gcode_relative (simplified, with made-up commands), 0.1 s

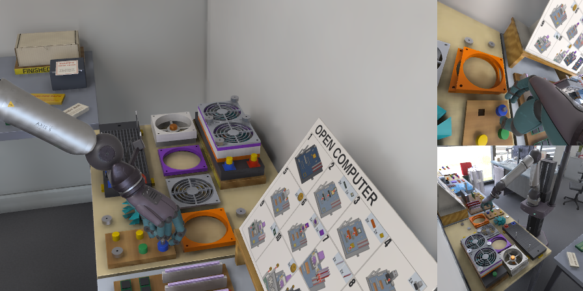R 504 -175 54, 0 0 -100, 75 -66 0, 35, tips 15 22 124, 24 72 126, 6 72 126, -10 40 66, -21 39 60. Base. Camera 245 -1001 848, 36 76 -54, 91 -41 2

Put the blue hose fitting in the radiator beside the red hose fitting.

G91 G1 X-0.1 Y-0.2 Z-4.6 A0.0 B0.0 C0.0 S34.4
